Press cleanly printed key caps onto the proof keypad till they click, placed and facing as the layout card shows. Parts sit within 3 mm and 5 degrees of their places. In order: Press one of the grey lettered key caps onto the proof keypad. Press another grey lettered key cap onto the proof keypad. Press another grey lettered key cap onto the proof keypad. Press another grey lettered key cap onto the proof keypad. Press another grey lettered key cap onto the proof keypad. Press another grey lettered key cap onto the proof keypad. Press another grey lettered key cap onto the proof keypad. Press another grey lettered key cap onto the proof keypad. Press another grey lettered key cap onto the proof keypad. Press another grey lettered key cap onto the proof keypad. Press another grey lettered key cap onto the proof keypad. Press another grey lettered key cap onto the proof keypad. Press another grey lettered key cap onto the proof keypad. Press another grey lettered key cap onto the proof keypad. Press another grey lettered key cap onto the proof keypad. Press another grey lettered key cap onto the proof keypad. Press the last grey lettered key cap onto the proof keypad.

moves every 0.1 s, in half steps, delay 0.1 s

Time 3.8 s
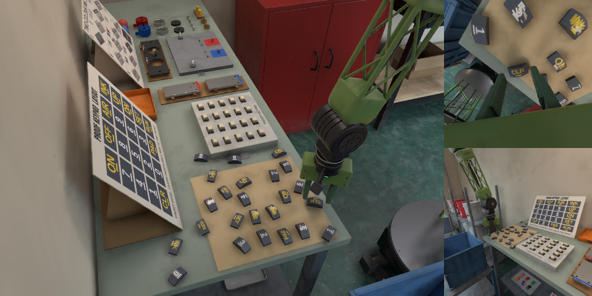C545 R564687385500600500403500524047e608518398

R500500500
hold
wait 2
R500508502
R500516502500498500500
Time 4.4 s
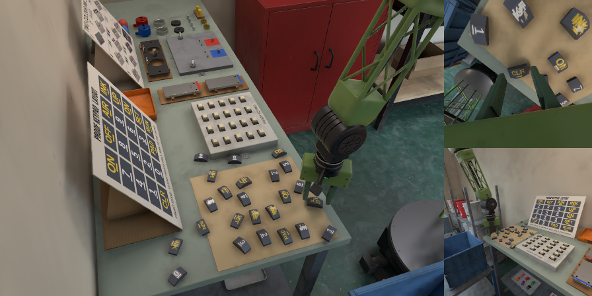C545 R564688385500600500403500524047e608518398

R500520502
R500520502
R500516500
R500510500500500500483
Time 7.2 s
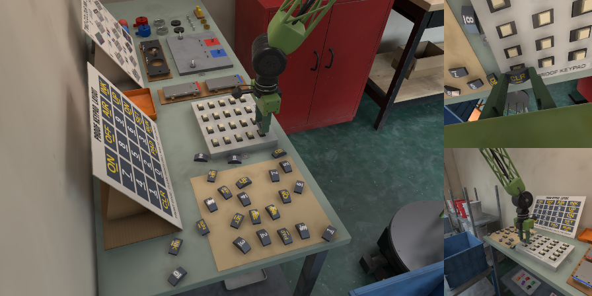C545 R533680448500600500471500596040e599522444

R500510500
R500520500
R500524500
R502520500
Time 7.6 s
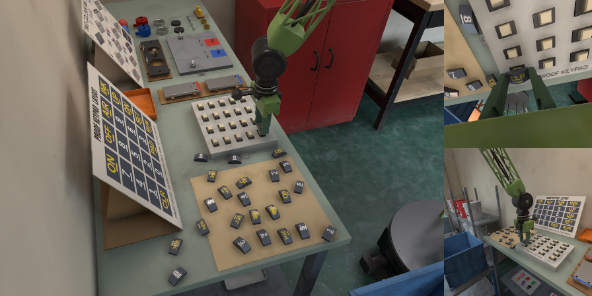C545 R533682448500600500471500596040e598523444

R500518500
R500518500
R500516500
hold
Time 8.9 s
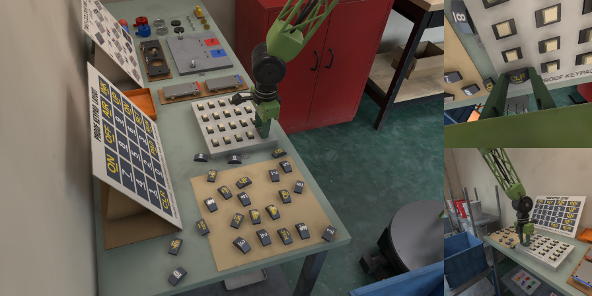C545 R533685448500600501471499596040e596525444

R500500500500500500510
R500500500500500500506
hold
hold
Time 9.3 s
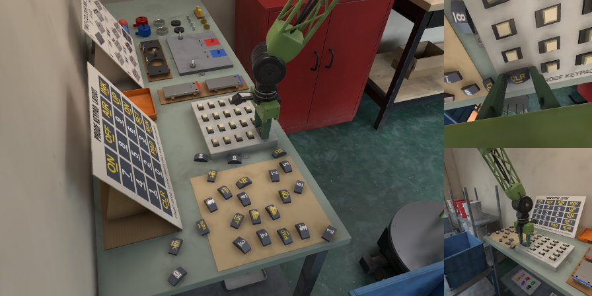C545 R533685448500600501471499596046e596525444

R500494500498500500500
R502478500
R500464498
R499464494500502500500
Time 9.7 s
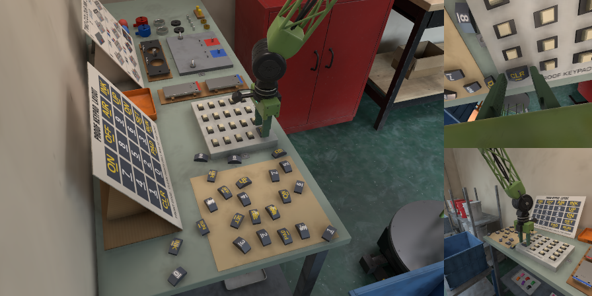C545 R533682448500600500471500596046e597524444

R490472481500506500500
R476484456500512500500
R463494426500518500500
R453502403500524500500
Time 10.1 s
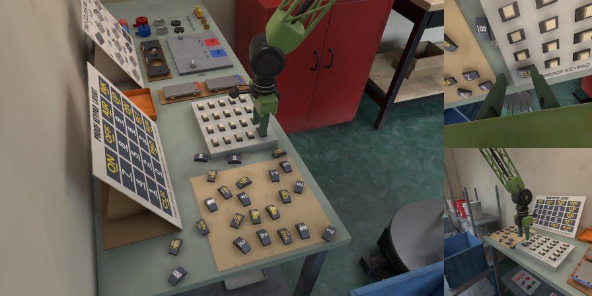C545 R530677441500600500478500597046e599521441

R446500390500526500500
R445500386500528500500
R445502386500528500500
R445500386500528500500
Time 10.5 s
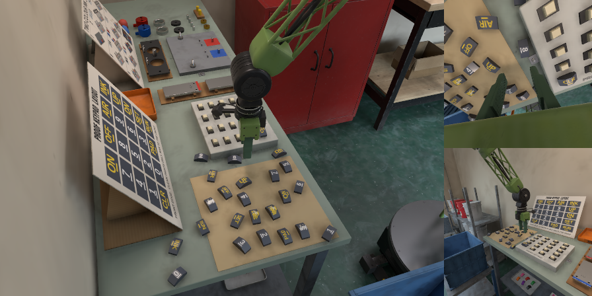C545 R518677417500600500498500600046e595527426

R444500386500528502500
R444500388498528502500
R444500388498528502500
R445502386500528500500
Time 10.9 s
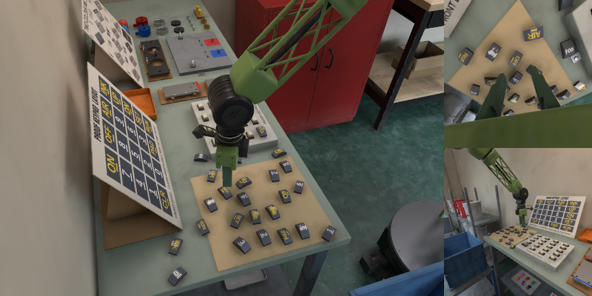C545 R506677392500600500519500598046e591536411

R445502386500528500500
R442504388500528502500
R444510388500528502500
R445522386498528502500
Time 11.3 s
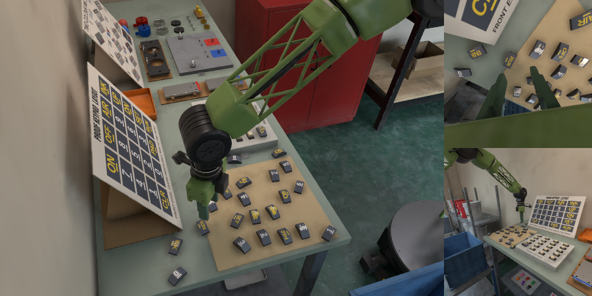C545 R493677367500600501540499592046e586548396

R444532388498528502500
R446540392500528500500
R455540405500524500500
R466532433500516502500
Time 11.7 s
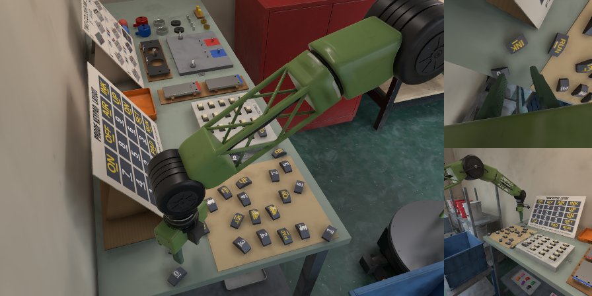C545 R482684343501600501559499581046e580570381

R480516462498508502500
R491506485498504502500
hold
hold
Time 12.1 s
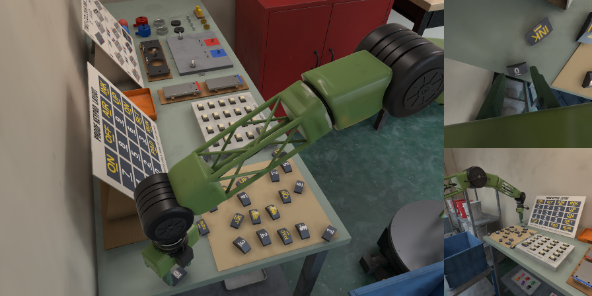C545 R478687336500600500564500577046e578582376

hold
R500502500
hold
R498508500
R496518500500502500500
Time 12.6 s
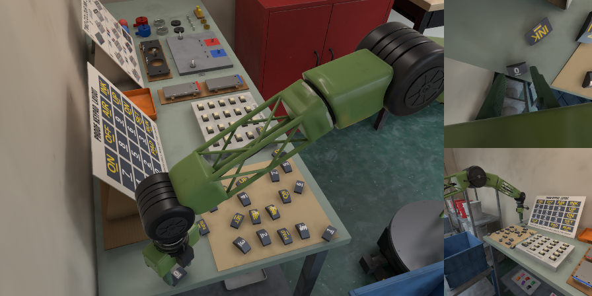C545 R478688336500600500564500577046e578582376

R496524500
R498524500
R500518500
R500512500500500500484
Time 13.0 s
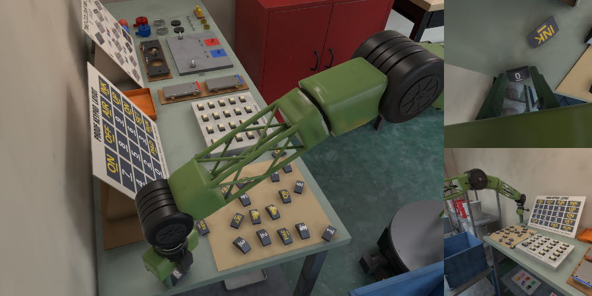C545 R477692336500600500564500577046e577586375

hold
hold
hold
R502500500
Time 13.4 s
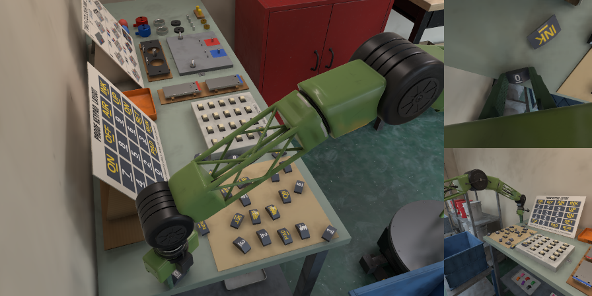C545 R477693336500600500564500577040e577586375

R509482513500496500500
R517460530500492500500
R531440557500486500500
R547438581500482500500
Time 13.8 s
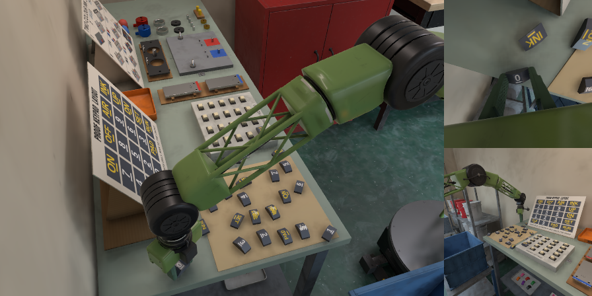C545 R480688340500600500561500579040e578580377

R555444600500478500500
R558456612500474498500
R559478616500472498500
R559490618502472498500
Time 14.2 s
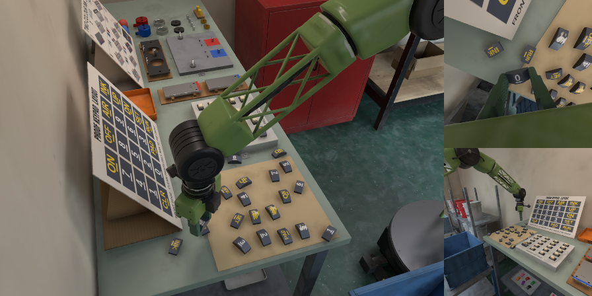C545 R492677363499600499546501589040e585554390

R555496620502474498500
R553500620500474498500
R553500622500472498500
R551500621502472498500
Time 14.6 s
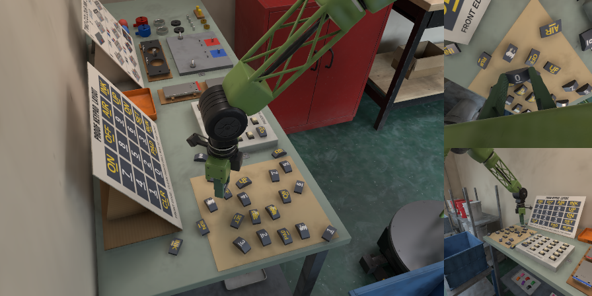C545 R504677389500600499526501596040e590539405

R547502621502474500500
R545500623500474500500
R545498623500472498500
R543498623500472498500
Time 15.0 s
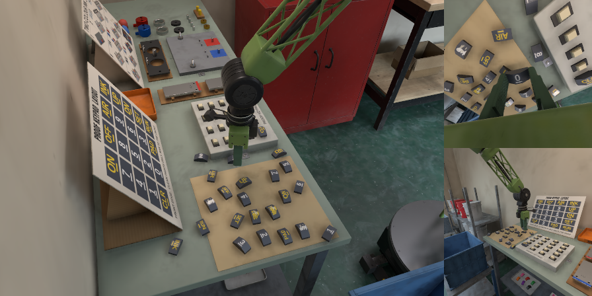C545 R515677415499600499506501600040e593530421

R540502624502474500500
R538504626502474500500
R537506622500474500500
R533512618500474498500
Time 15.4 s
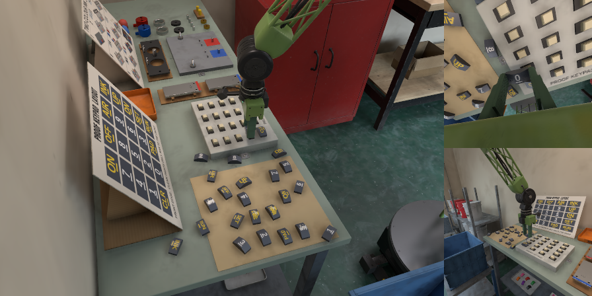C545 R524677443499600500485500599040e596525439

R527512597502480498500
R516510566502486500500
R509506535
R503502514500498500500
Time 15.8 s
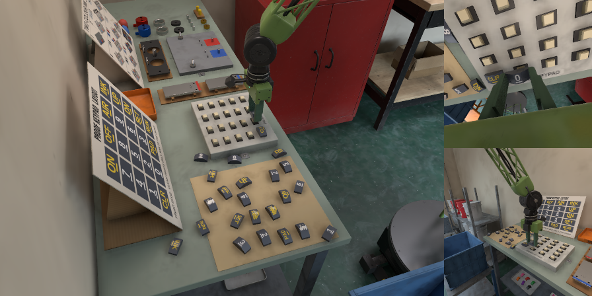C545 R529680461500600500472500596040e598524452

R500500502
hold
hold
R500506500
R500516500
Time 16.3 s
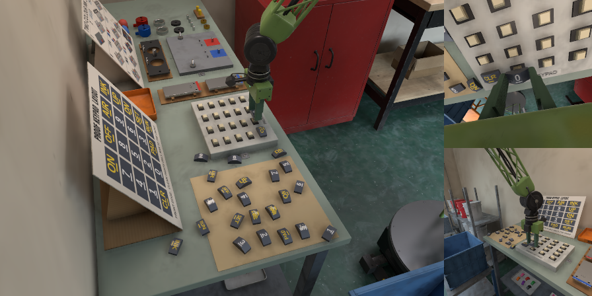C545 R529680462500600500471500596040e598524453

R500522500
R500520500
R500518500
R500518500
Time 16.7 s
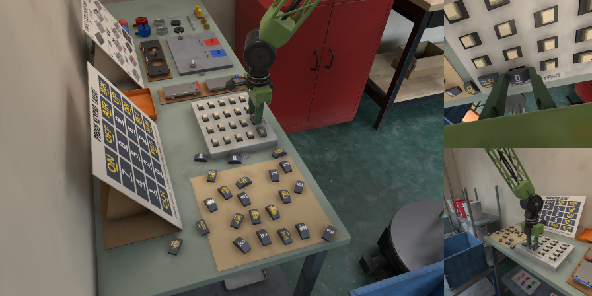C545 R529684462500600500471500596040e596526454

R500516500
R500516500
R500510500
R500498500
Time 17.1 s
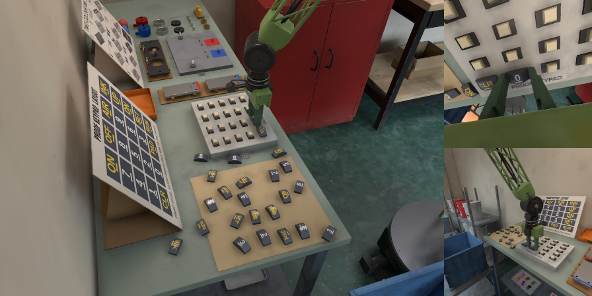C545 R529685462500600500471500596040e595528454

R500494500
hold
hold
R500500500
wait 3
R500500500500500500510
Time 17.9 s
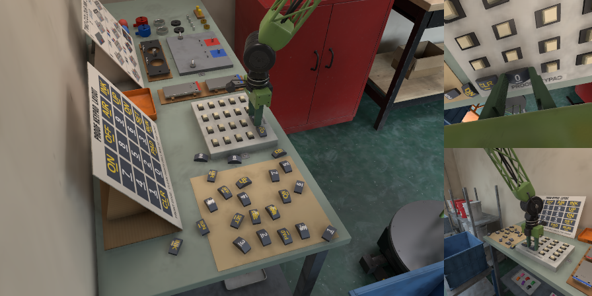C545 R529685462500600500472500596040e595528454

R500500500500500500506
hold
hold
R500498500
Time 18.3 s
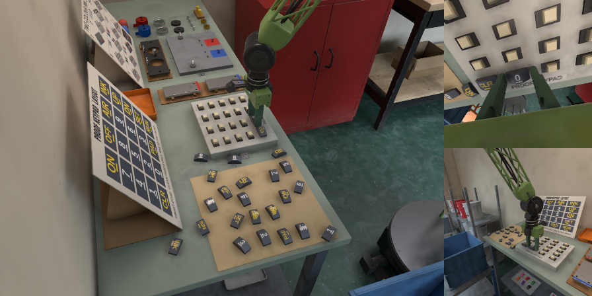C545 R529685462500600500472500596046e595528454

R500484500
R500468498
R500464496
R501470490
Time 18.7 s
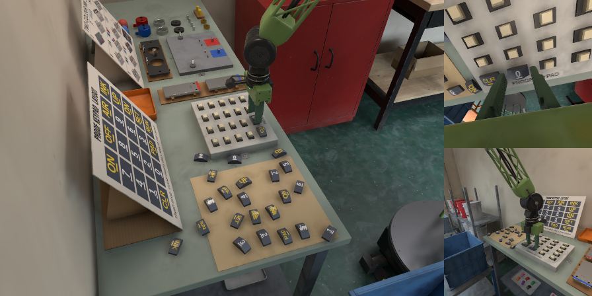C545 R529680462500600500472500596046e597525453

R505482464500498500500
R508490434
R511496409500498500500
R512500395500498500500
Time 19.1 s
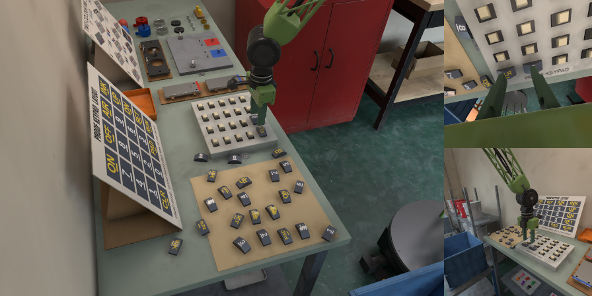C545 R530677451500600500471500596046e599522448

R515500385500496500500
R515500383
R515500385500498498500
R515500385500496498500
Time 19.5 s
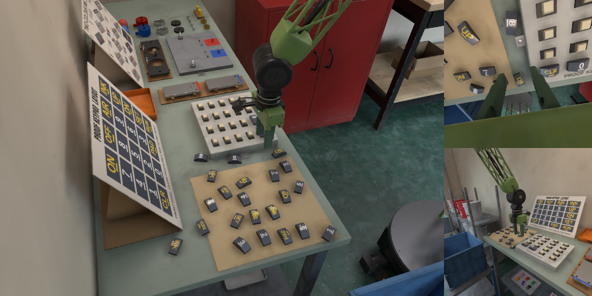C545 R533677427500600500469500595046e600520432

R515502385
R515500385498498500500
R515502385498496500500
R515504387
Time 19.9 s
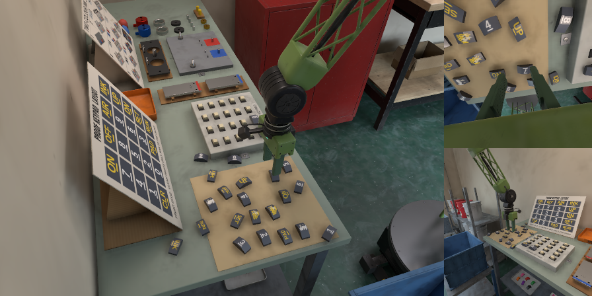C545 R536677401500600500466500594046e602520415

R513514385500498500500
R513526385500498500500
R513536389500496500500
R514538397
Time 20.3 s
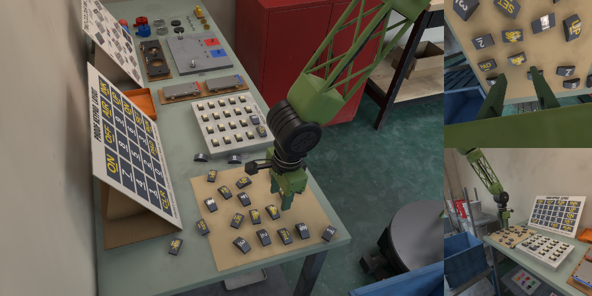C545 R539681376500600501464500593046e603523398

R512530421
R505520448498498502500
R502508476
hold
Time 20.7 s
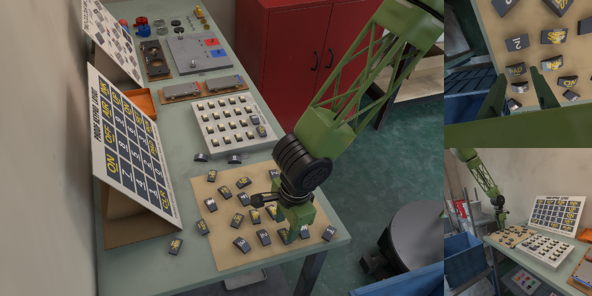C545 R541687361500600500463500593046e603529386

hold
R500500502
R500502500
R500510500
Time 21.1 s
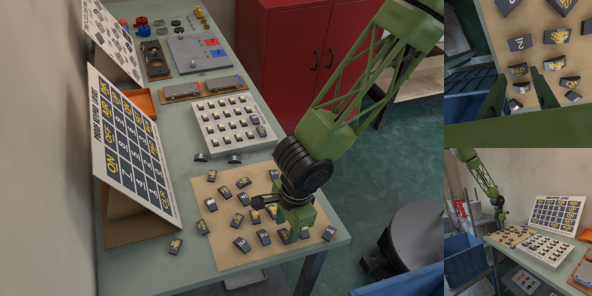C545 R541687361500600500463500593046e603529385

R500518502
R500522502
R500520500
R500516500
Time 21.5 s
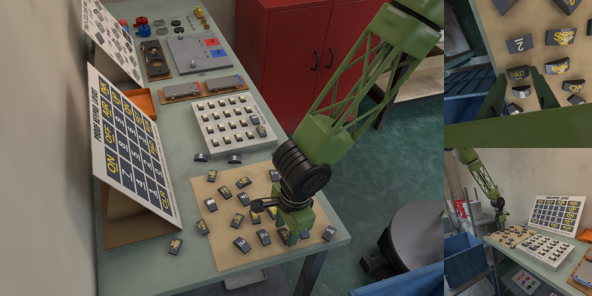C545 R541691361500600500463500593046e601531385

R498510500500500500484
R500504500
hold
hold
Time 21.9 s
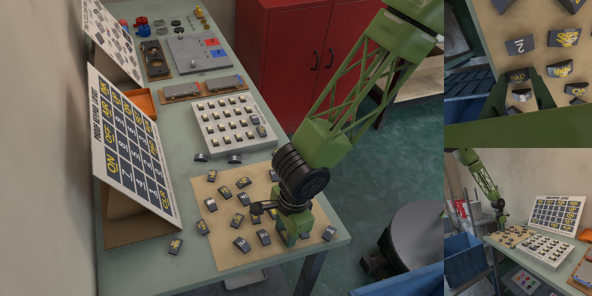C545 R541693361500600500463500593041e600533384

R500498502
R496480516
R495460536
R489442569500502500500
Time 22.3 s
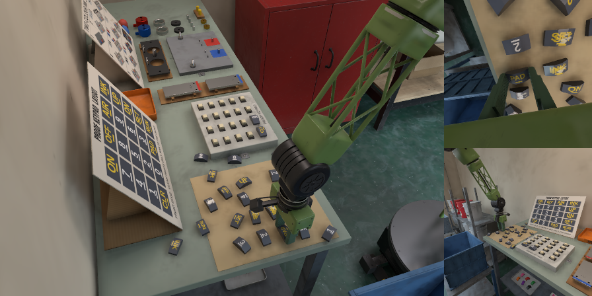C545 R541690363500600500463500593040e601532386

R485438597
R483448617500504498500
R482466623
R482484623
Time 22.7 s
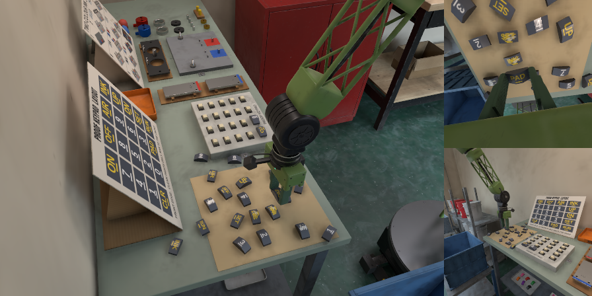C545 R537678385500600499465500594040e603522400

R482494623502502500500
R482500623502504500500
R482502625
R482500625500502500500
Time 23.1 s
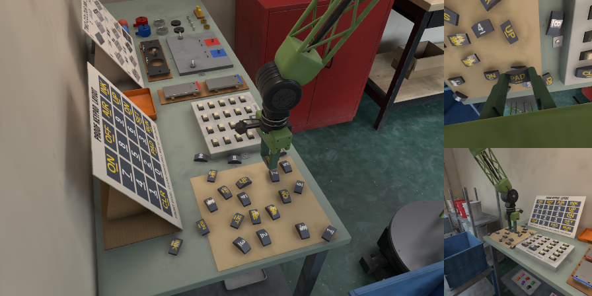C545 R534677412500600500467500594040e601520418

R482500623500504500500
R482500623
R482500623
R482502623502502500500
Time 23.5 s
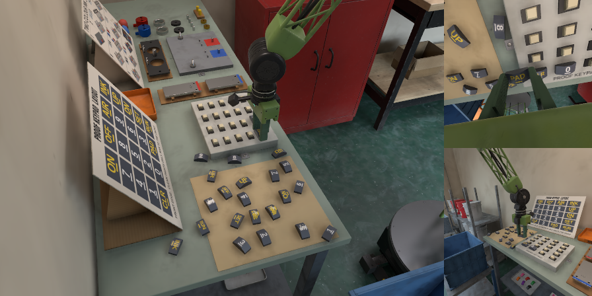C545 R530677439500600500468501595040e599521436

R480504623502504500500
R482508621500504500500
R485512613
R488512585
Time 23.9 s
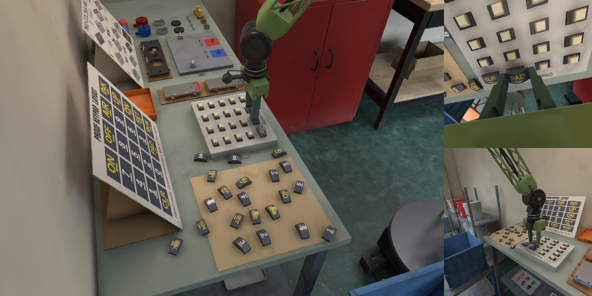C545 R526678466501600499470501596040e598524454

R491510553502502500500
R496504526
hold
hold
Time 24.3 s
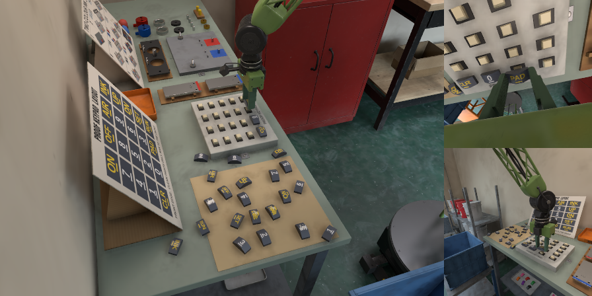C545 R524680476500600500471500596040e596527462

hold
R500508500
R500518500
R498522500
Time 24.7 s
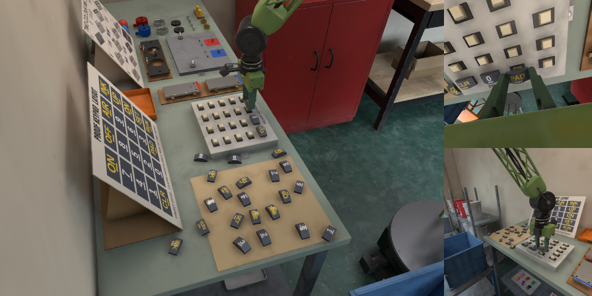C545 R524681476500600500471500596040e596528462

R500520500
R500520500500500502500
R500520500
R500514500
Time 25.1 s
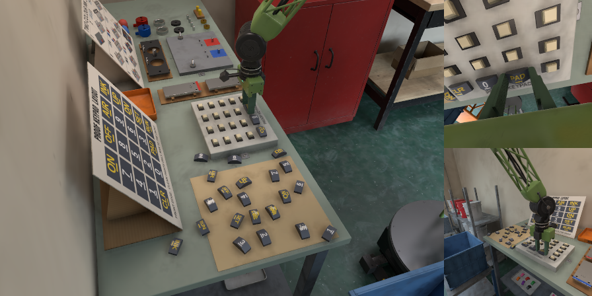C545 R524685476500600500471500596040e594531463

R500514500
R500506500
R500496500
R500494500
hold
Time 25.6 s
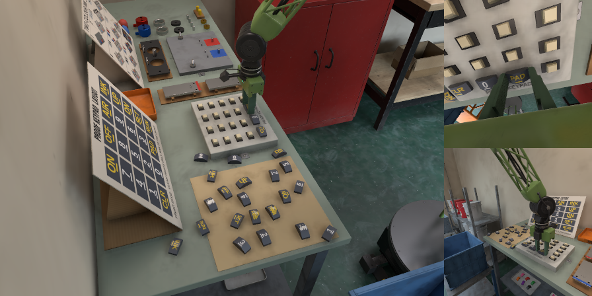C545 R524685476500600500471500596040e594531463

hold
R500500500
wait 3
R500500500500500500510
R500500500500500500506
hold
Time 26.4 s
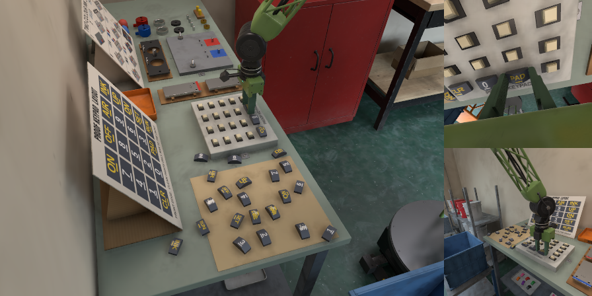C545 R524685476500600500471500596040e594531463

hold
R500494500
R500478500
R500464498
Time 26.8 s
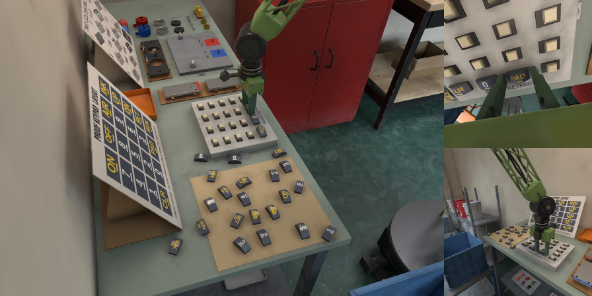C545 R524685476500600500471500596046e594530463

R499464494
R492474479
R485486450500498500500
R476494419500496500500
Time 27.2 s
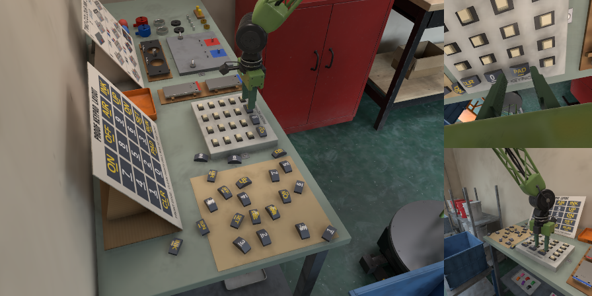C545 R524678474500600500471500596046e597526461

R466500394500496500500
R461500380500496500500
R464500376500496500500
R464500376500494500500
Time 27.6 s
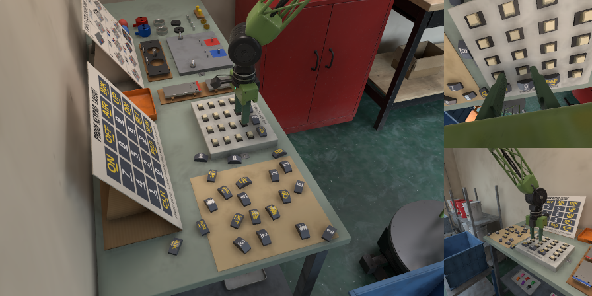C545 R517677453500600500468500595046e594528447

R462502376
R462502376500496500500
R461500378500496500500
R461500378498494500500
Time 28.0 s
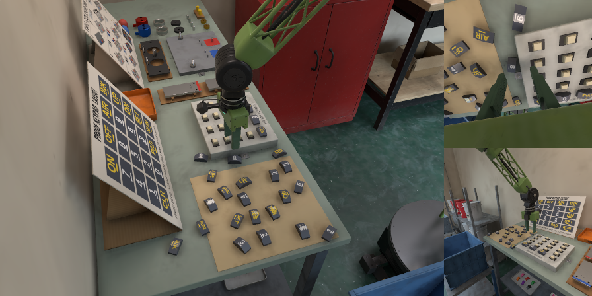C545 R509677425500600500465500594046e591532429

R462504376
R462508376500496502500
R462518376500494502500
R461530378
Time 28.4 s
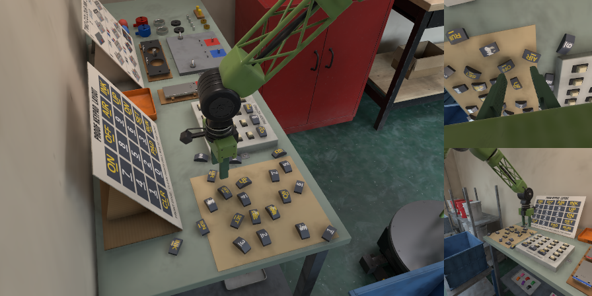C545 R500678398500600500462500592046e587540413

R463538382500496500500
R470536397500496500500
R477528427
R488516459498498502500
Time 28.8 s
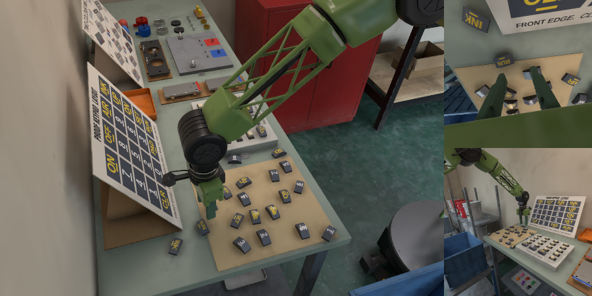C545 R492685373501600501459500591046e583554397

R494506483
R498502496
hold
hold
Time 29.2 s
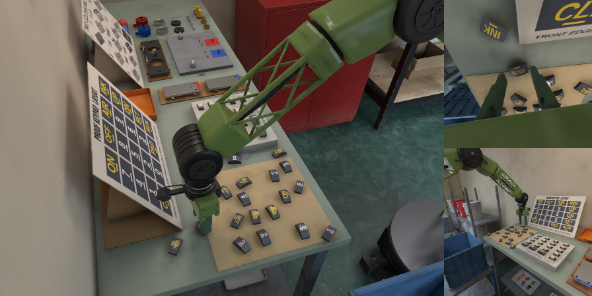C545 R491687367500600500458500591046e582558394

R502502500506500482500
R504506500511500467500
R500518500508500475500
R502518502503500490500
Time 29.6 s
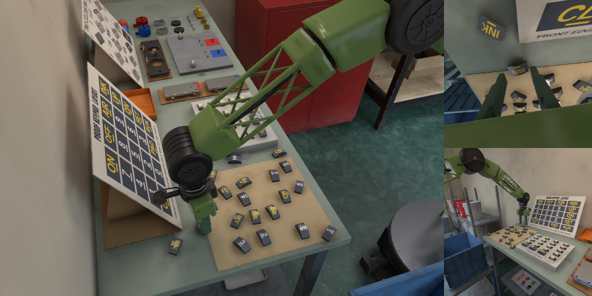C545 R491688367512599504458501591046e579565393

R502516502
R500518500
R500514500
R500506500500500500484
